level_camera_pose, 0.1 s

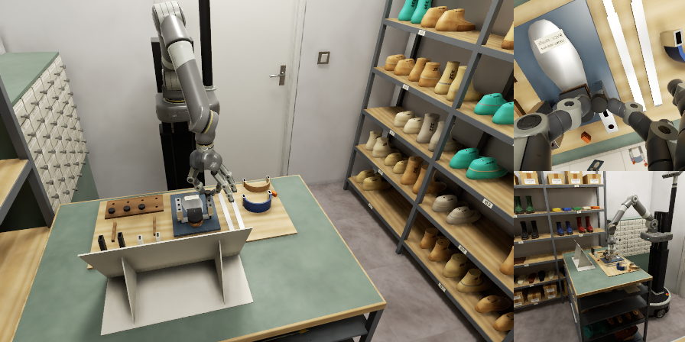R -154 729 977, 0 100 0, 99 0 -14, 19, tips 0 -23 176, 30 94 176, 0 20 177, -30 95 176. Base. Camera 858, 2 55 84, 100 -4 0
R461682494500600500599500486019t500500500i500500500m500500500r500500500 B500500500

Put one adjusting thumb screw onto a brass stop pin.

R461682495500600500584500445004t500506497m500491497
